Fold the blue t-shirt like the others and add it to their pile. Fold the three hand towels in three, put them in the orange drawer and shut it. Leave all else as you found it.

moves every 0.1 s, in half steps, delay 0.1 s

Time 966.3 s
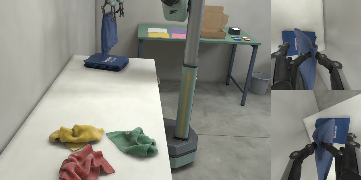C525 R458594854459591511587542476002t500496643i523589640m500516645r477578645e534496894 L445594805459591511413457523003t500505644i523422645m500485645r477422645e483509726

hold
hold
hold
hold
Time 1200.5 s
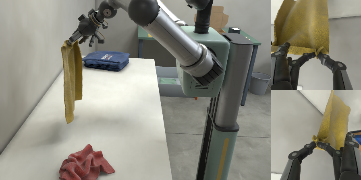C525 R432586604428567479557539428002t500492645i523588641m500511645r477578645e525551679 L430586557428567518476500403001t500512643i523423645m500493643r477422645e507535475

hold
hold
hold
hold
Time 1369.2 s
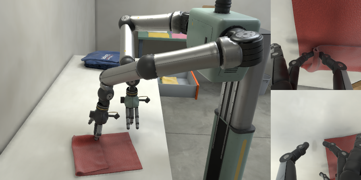C525 R501692573500600500512500401038t500471645i523603629m500527647r477601631e492577632 L459699542480598495524500403008t500515645i523402633m500489647r477398629e517591498

Lt500494500m500506500
Lm500507499
Lt500493499m500509498
Lt500492497i500496496m500513495
Lt500482491i500498498m500528485r500505504
Lt500473485i500501501m500540473r500506505
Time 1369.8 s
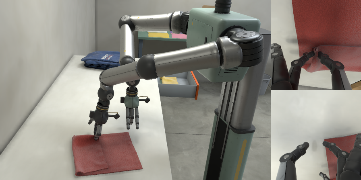C525 R501692573500600500512500401038t500471645i523603629m500527647r477601631e492577632 L459699542480598495524500403004t500512646i523402633m500491649r477398629e517591498

Lt500471483i500504503m500543469r500506505
Li500505504r500506505
Li500505504r500506505
Li500505504r500507505
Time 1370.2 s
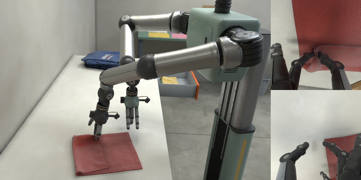C525 R501692573500600500512500401038t500471645i523603629m500527647r477601631e492577632 L459699542480598495524500403002t500511646i523406636m500492648r477404634e517591498

Lr500507504
Lr500507504
Lr500507504
Lr500507504
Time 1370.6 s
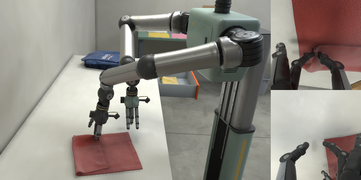C525 R501692573500600500512500401038t500471645i523603629m500527647r477601631e493577632 L459699542480598495524500403002t500511646i523412641m500492648r477412640e517591498

Lr500507504
hold
hold
hold
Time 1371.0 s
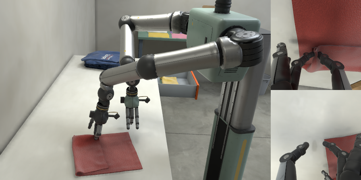C525 R501692573500600500512500401038t500471645i523603629m500527647r477601631e493577632 L459699542480598495524500403002t500511646i523413641m500492648r477419644e517591498

Lr500501500
hold
Lr500501500
Lr500501500
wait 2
L505496497506500501500
L505490497509500504500
L506484493517500506500
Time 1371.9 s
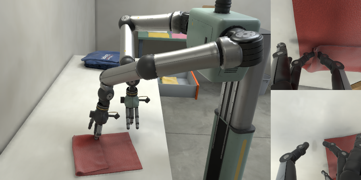C525 R501692573500600500512500401038t500471645i523603629m500527647r477601631e492577632 L459699542479598498524503403002t500511646i523413641m500492648r477422645e516590494

L507480496523500505500
L506482491527500506500
L508484494531500507500
L508488494531500507500
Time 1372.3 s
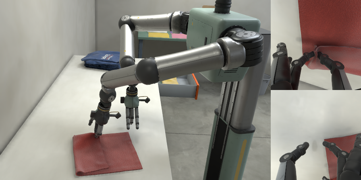C525 R501692573500600500512500401038t500471645i523603629m500527647r477601631e493577632 L460696542475596514523520405002t500511645i523413641m500491648r477422645e517590475

L507492496531500507500
L507496496531500507500
L507496496531500509500e527520438
L505496495531500509500
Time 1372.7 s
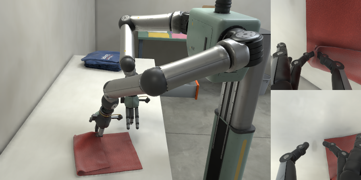C525 R501692573500600500512500401038t500471645i523603629m500527647r477601631e493577632 L461694541471590533522540411001t500510645i523413641m500491648r477422645e520592463

L507498496531500507500
L507498496533500508500
L507498496533500510500
L505498497529500509500
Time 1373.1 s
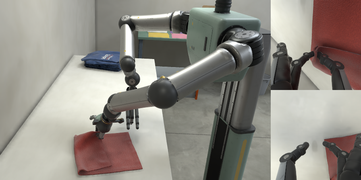C525 R501692573500600500512500401038t500471645i523603629m500527647r477601631e493577632 L461693541466578552520560423001t500510645i523413641m500491648r477422645e527598451

L504500499525500506500
L504500499519500505500
L503500497513500505500
L502498499507500504500
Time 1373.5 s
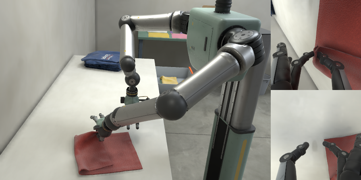C525 R501692573500600500512500401038t500471645i523603629m500527647r477601631e493577632 L462693541462565566516575436001t500510645i523413641m500491649r477422645e534605445

L502498499504500501500
hold
hold
hold
